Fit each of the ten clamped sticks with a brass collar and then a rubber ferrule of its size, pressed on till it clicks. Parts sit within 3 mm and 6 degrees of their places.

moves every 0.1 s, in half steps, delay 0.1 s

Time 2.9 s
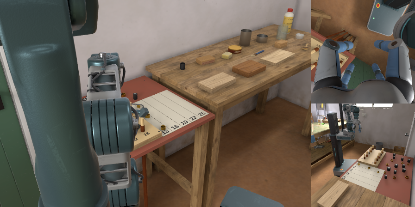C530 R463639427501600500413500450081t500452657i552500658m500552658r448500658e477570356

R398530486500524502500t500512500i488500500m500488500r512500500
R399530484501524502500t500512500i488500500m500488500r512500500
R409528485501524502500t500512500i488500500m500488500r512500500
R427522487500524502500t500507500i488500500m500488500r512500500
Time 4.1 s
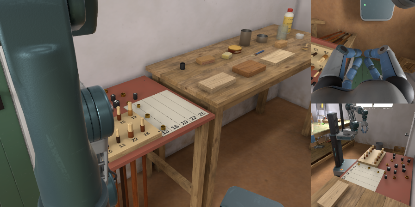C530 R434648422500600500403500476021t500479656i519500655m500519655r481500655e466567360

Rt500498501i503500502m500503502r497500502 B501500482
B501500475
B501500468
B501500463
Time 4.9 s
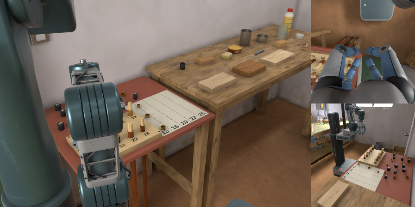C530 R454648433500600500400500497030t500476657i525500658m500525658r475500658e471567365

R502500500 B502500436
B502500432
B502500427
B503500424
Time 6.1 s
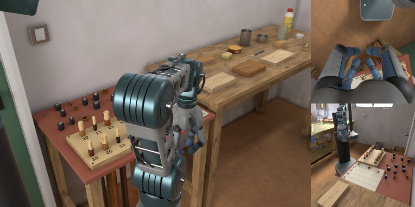C530 R526648436500600500422500563030t500476657i525500658m500525658r475500658e495567373

B503500417
B503500420
R500500500 B503500423
B503500426
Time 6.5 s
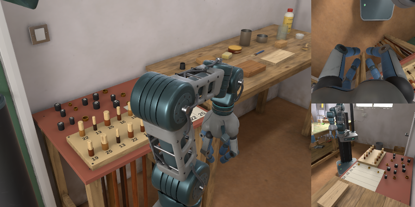C530 R546648427500600500438500578030t500476657i525500658m500525658r475500658e502567372

B503500429
B502500434
B502500439
B502500444
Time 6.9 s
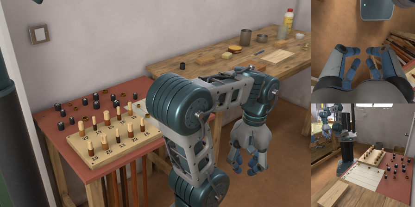C530 R566648413500600500457500590030t500476657i525500658m500525658r475500658e510567369

B502500448
B502500454
B501500461
B501500468
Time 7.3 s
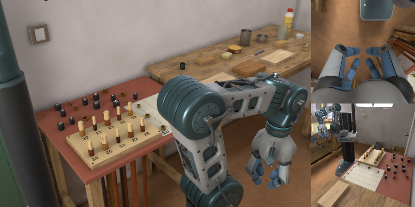C530 R576648402500600500470500596030t500476657i525500658m500525658r475500658e515567367

B501500474
R500500502500498500500 B501500480
B500500487
R498498501 B500500494
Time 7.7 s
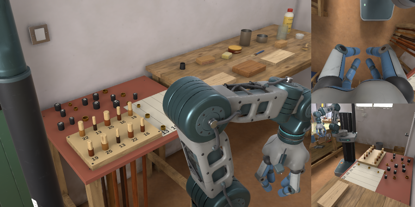C530 R579648397500600500476500597030t500476657i525500658m500525658r475500658e517567365

B504500497
R500500502 B514500495
B527500491
B538499485
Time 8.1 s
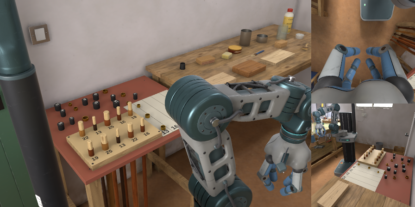C530 R582648399500600500477500597030t500476657i525500658m500525658r475500658e518567367

B548499481
B556499479
B561499478
R502500500 B563498475
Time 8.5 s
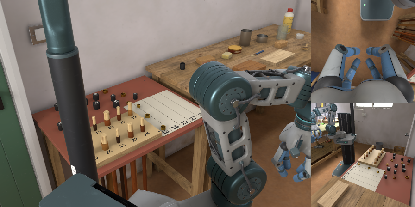C530 R599648414500600500483500599030t500476657i525500658m500525658r475500658e534567387

R500500498 B563498476
B561499479
B556499482
B548499482
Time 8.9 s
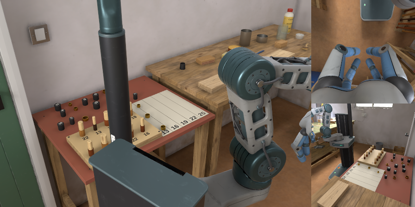C530 R616648427500600500489500599030t500476657i525500658m500525658r475500658e548567402

B537499486
B526499492
B513500497
hold
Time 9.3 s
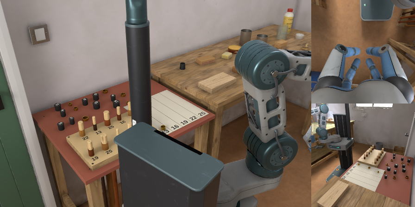C530 R628648435500600500493500600030t500476657i525500658m500525658r475500658e560567414

hold
hold
hold
hold
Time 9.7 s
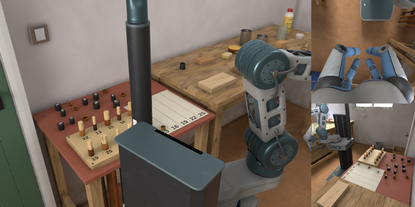C530 R627648435500600500493500600030t500476657i525500658m500525658r475500658e560567414

hold
B501500502
B503500507
B505500515
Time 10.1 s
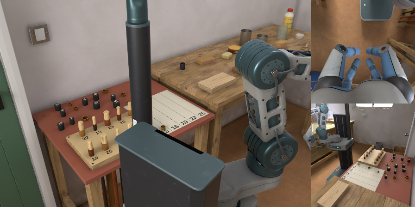C530 R627648436500600500492500600030t500476657i525500658m500525658r475500658e560567415

B508500523
R500500502 B511500531
B514500538
B517501544
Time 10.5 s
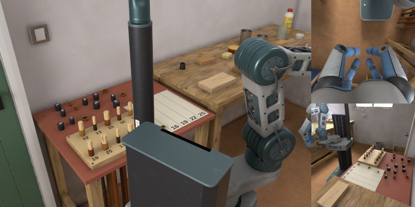C530 R626648445500600500485500599030t500476657i525500658m500525658r475500658e561567419

B519501550
B521501556
B523501561
B525502566
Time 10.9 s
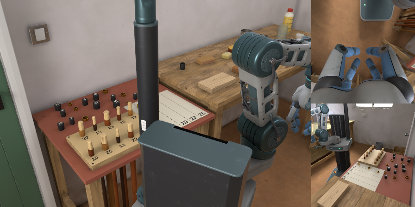C530 R622648467500600500470500595030t500476657i525500658m500525658r475500658e562567430

R500500502 B527502570
B528502573
B529502576
R498500500 B530502580
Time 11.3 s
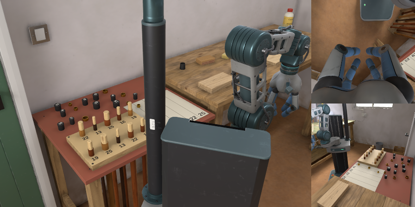C530 R611648495500600500450500587030t500476657i525500658m500525658r475500658e560567445

B531503582
B531503584
B532503583
B532503581
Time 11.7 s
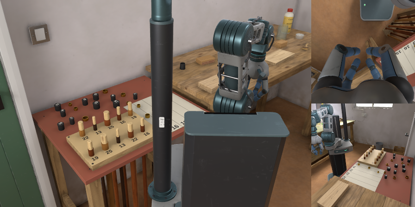C530 R587648527500600500428500569030t500476657i525500658m500525658r475500658e552567467

B531503581
B530503580
B530503578
B529502575
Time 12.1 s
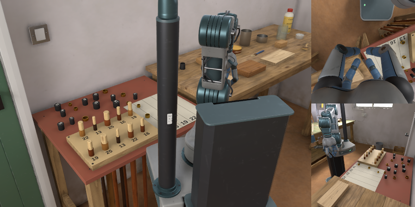C530 R560648548500600500413500549030t500476657i525500658m500525658r475500658e541567481

B528502571
B526502568
B524502565
B522502559
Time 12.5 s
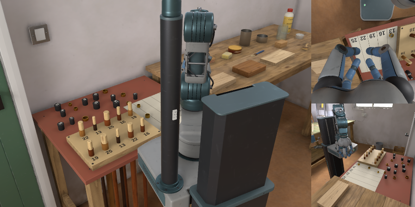C530 R537648560500600500405500532030t500476657i525500658m500525658r475500658e532567489

B520502553
B518502547
R502500500 B516501541
B513501535
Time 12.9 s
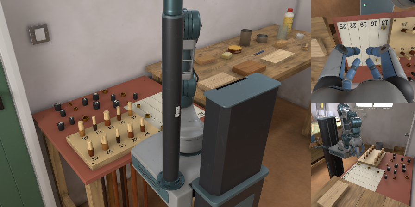C530 R514648566500600500401500515030t500476657i525500658m500525658r475500658e519567496

B511501529
B508501522
B505501514
R502498499 B502501507
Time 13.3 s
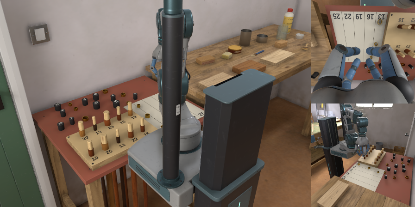C530 R505648568500600500400500509030t500476657i525500658m500525658r475500658e515567498

hold
R502500500
hold
hold
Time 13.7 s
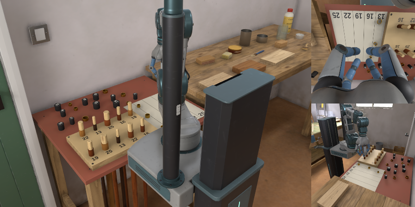C530 R505648568500600500400500508030t500476657i525500658m500525658r475500658e514567498

hold
B500500500
hold
R501502502
R501506504e512498509
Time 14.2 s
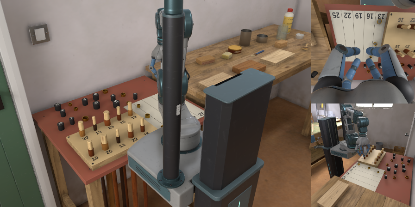C530 R505648568500600500400500508030t500476657i525500658m500525658r475500658e514567499

R501508506e522498513
R503510507e525498514
R502512509e527496517
R502516509e530496520
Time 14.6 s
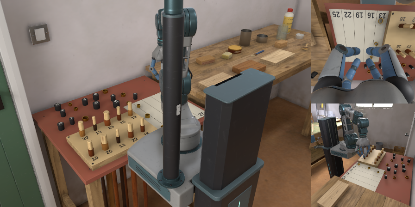C530 R505650570500600500400500508030t500476657i525500658m500525658r475500658e519567502

R504518507e535496518
R503520503e539496519
R502520500500502500500e541496520
R502522499e542496520
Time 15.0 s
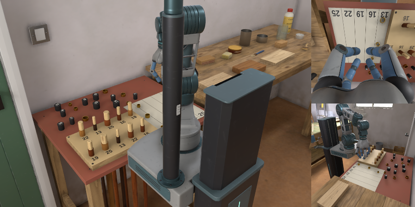C530 R506654571500600500400500508030t500476657i525500658m500525658r475500658e525566505

R501524494e543496518
R501526488e541496516
R500526482e540496512
R502528476e539498509
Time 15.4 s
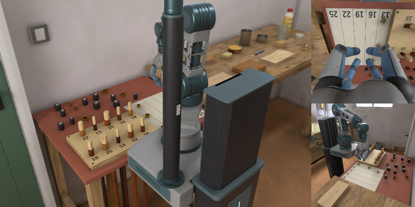C530 R506660568501600500400501509030t500476657i525500658m500525658r475500658e535565510

R501528471e537498507
R500528467e534498504
R497528462500502502500e529498501
R498528458e525498498
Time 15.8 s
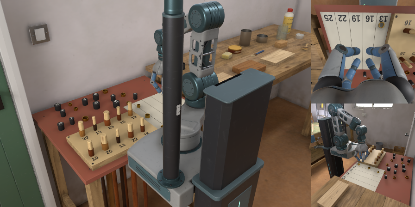C530 R506665563501600500400501509030t500476657i525500658m500525658r475500658e540565511

R496526456e522500495
R497524454e518500492
R497522454e515500489
R497522454e513500489
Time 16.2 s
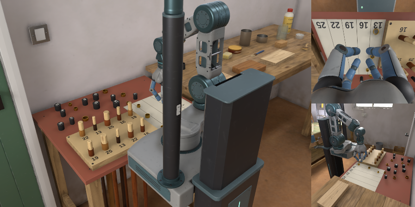C530 R505671552500600500401500510030t500476657i525500658m500525658r475500658e545565510

R498520458500500500500e509502488
R497518460e507502487
R496516464e505502487
R497514469e503500488
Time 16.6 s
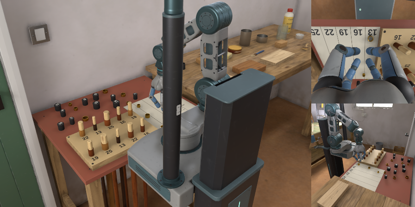C530 R504675545500600500401500510030t500476657i525500658m500525658r475500658e547565508

R498510475
R498506481
R498504489
R499502496
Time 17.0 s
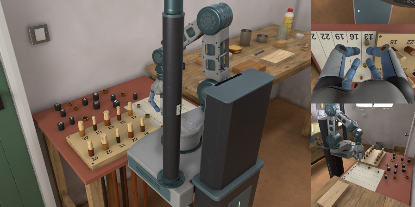C530 R504677540500600500401500510030t500476657i525500658m500525658r475500658e547565506

R500500498
hold
hold
R501514494t500497500i502500500m500502500r498500500
R500530490e485506501
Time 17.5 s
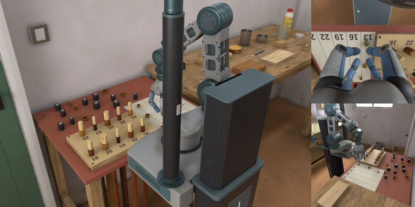C530 R504677540500600500401500510030t500476657i525500658m500525658r475500658e547565506

R499540485
R500538484
R499530487
R499522494
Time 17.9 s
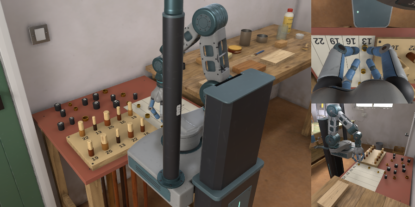C530 R504685537500600500401500510035t500473657i527500658m500527658r473500658e542567508

R501512494
Re498506491
hold
R500500498
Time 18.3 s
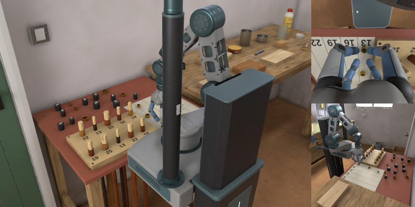C530 R504687536500600500401500510035t500473657i527500658m500527658r473500658e541567507

hold
hold
hold
R500524500
